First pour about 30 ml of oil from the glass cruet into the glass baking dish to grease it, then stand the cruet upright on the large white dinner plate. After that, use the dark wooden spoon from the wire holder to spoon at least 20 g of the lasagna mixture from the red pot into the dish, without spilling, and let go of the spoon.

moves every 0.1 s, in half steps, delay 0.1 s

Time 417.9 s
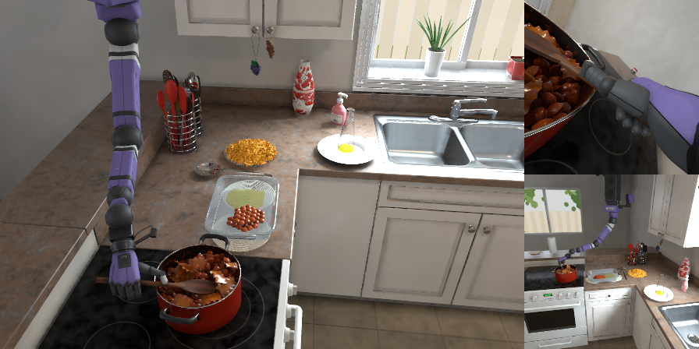C533 R411733454505596474525474407000t597562566i519532574m506529574r492526569l479528564e387674573

hold
hold
hold
hold
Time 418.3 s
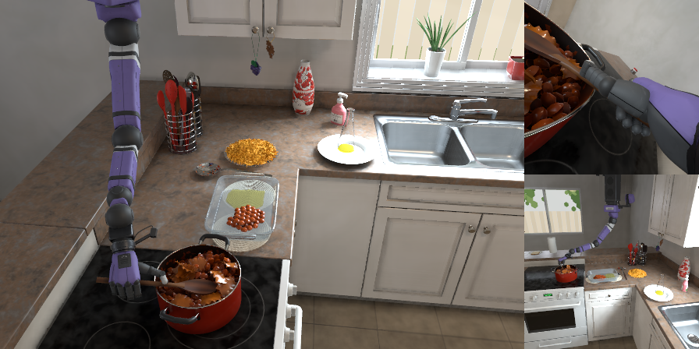C533 R411733454505596474525474407000t597562566i519532574m506529574r492526569l479528564e387674573

hold
hold
hold
hold
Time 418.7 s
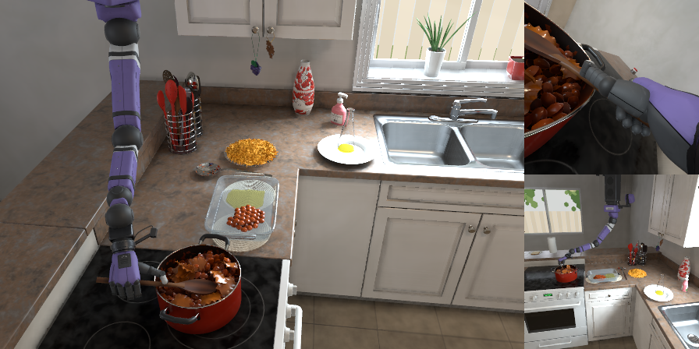C533 R411733454505596474525474407000t597562566i519532574m506529574r492526569l479528564e387674573

hold
hold
hold
hold
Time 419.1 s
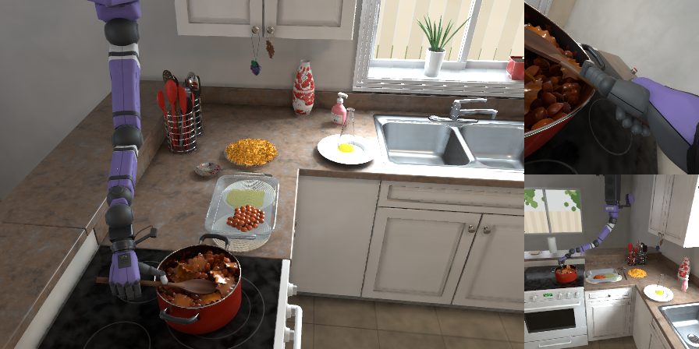C533 R411733454505596474525474407000t597562566i519532574m506529574r492526569l479528564e387674573

hold
hold
hold
hold
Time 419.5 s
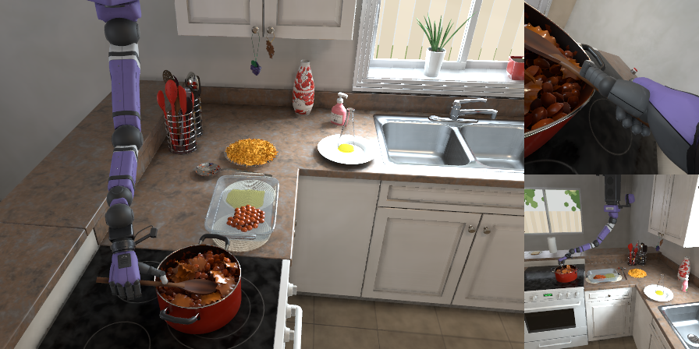C533 R411733454505596474525474407000t597562566i519532574m506529574r492526569l479528564e387674573

hold
hold
hold
hold
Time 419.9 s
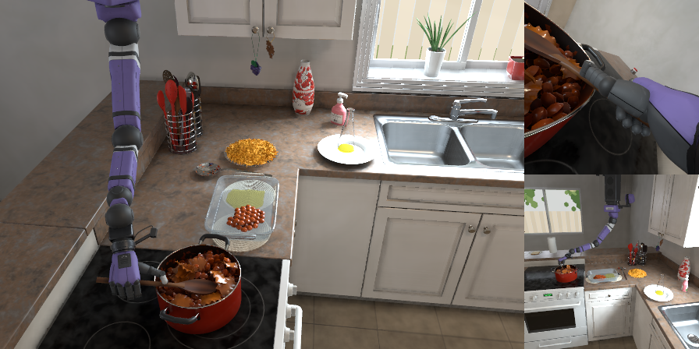C533 R411733454505596474525474407000t597562566i519532574m506529574r492526569l479528564e387674573

hold
hold
R500502502502504500500
R499502504502510499500
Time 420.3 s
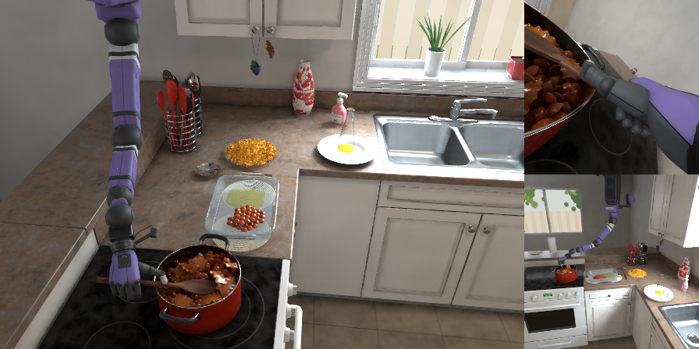C533 R411733454505596474525474407000t597562566i519532574m506529574r492526569l479528564e387674573

R499504504502512499500
R499502504502512499500
R499502504502510499500
R501502504504510499500i500499500
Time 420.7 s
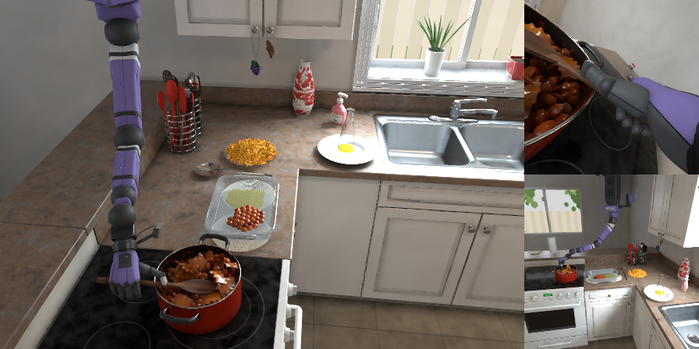C533 R411733455504597475519475405000t597562566i519532574m506529574r492526569l479528564e388675575

R499502504504510499500i500499499
R500498502502512499500i500498499
R497500503502512499500
R501500504502510499500i499500499
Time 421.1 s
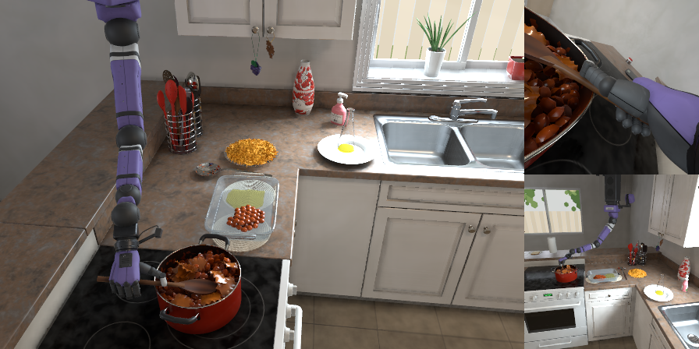C533 R411733456504597477511477403000t597562566i519531573m506529574r492526569l479528564e390675575

Ri499501500
R500500502i500502500
hold
hold
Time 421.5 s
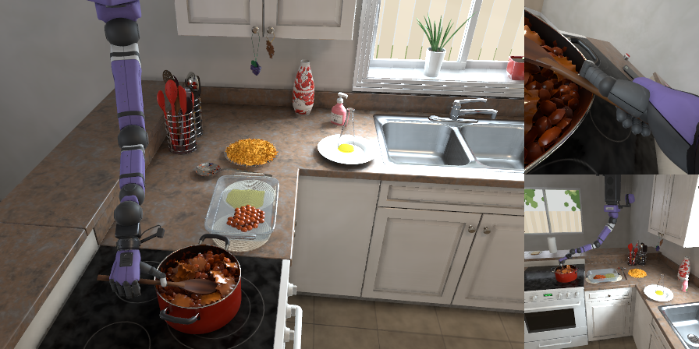C533 R411733456503598478507478403000t597562566i518531573m506529574r492526569l479528564e391675576

Ri500500501
Ri500499501
Rt497496508
Ri501498501
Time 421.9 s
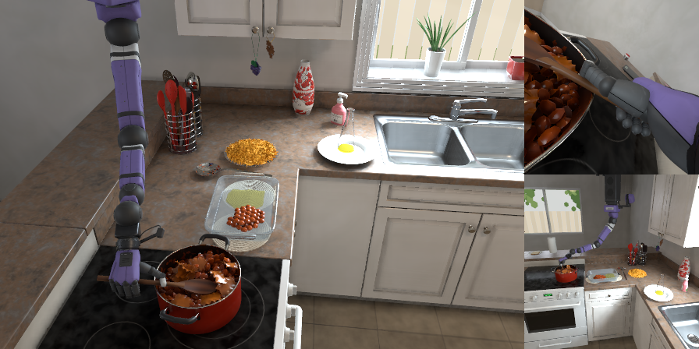C533 R411733456503598478507478403000t597562566i519532574m506529574r492526569l479528564e391675576

Ri501499500
Rt499499502i501500499
Ri500501499
Rt499500501i499502498
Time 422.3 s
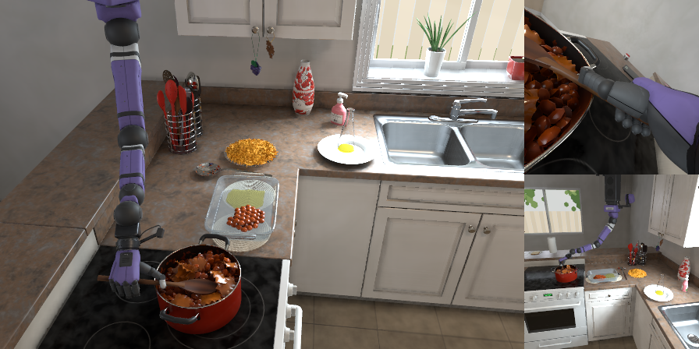C533 R411733456503598478507478403000t594559574i520530574m506529574r492526569l479528564e391675576

Rt501496500i498502498
Rt505489500i498502498
Rt505487500
Ri500499500
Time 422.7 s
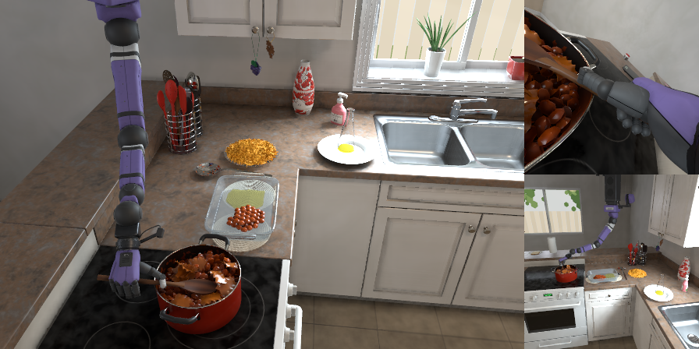C533 R411733456503598478507478403000t595557574i518532573m506529574r492526569l479528564e391675576

Rt501493502i501498502
Ri502497502
Ri503497502
hold
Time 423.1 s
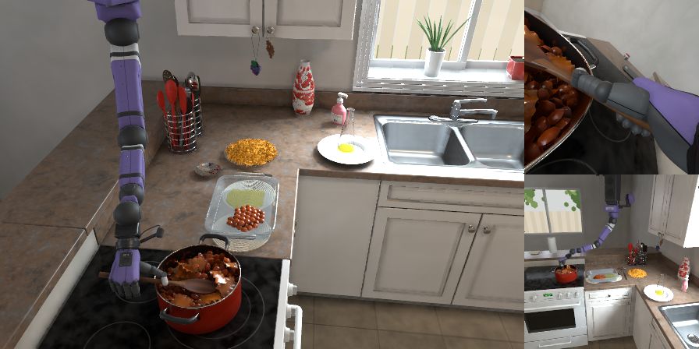C533 R411733456504598478506478403000t599547573i519531574m506529574r492526569l479528564e391675576

Rt501499499i499502498
Rt501500498i498502498
hold
Rt501500499i499502499
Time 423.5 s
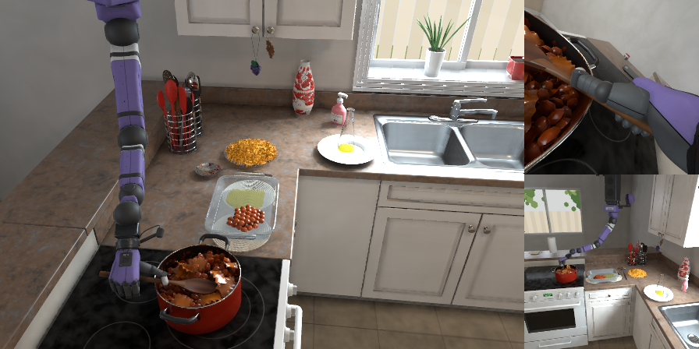C533 R411733456504598478506478403000t600546572i519531574m506529574r492526569l479528564e391675576

Rt502498498
Rt503495498i500501499
Rt503493498
Rt502492499i501498499
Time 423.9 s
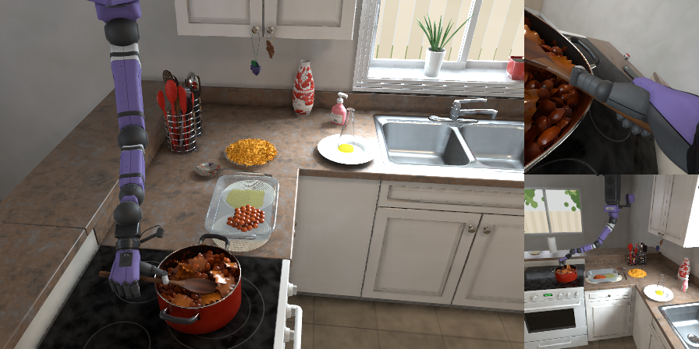C533 R411733457503598478507478403000t602545570i518533573m506529574r492526569l479528564e391675576

Rt502492500
Rt501495500i501498500
Ri500500501
hold
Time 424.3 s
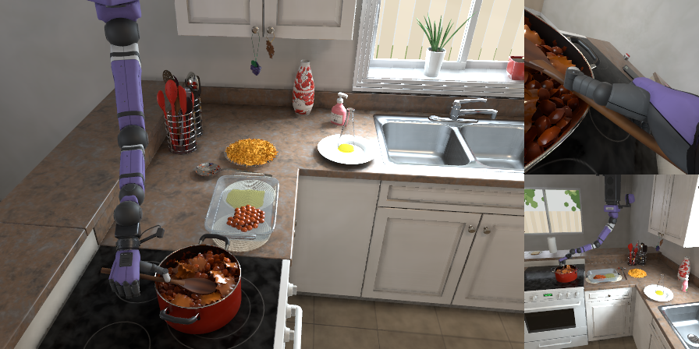C533 R411733456503598478507478403000t604536569i520531572m506529574r492526569l479528564e391675576

hold
hold
hold
hold
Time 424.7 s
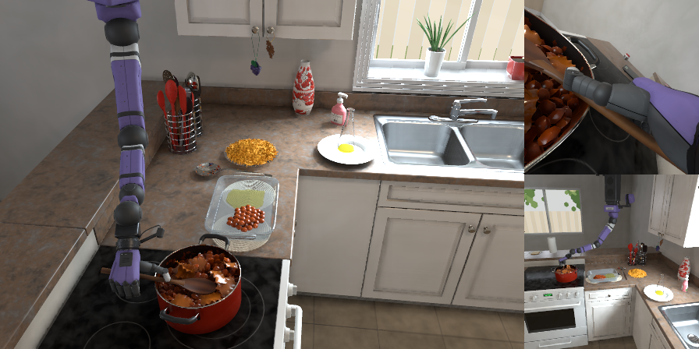C533 R411733456503598478507478403000t604535569i519531573m506529574r492526569l479528564e391675576

hold
hold
hold
hold
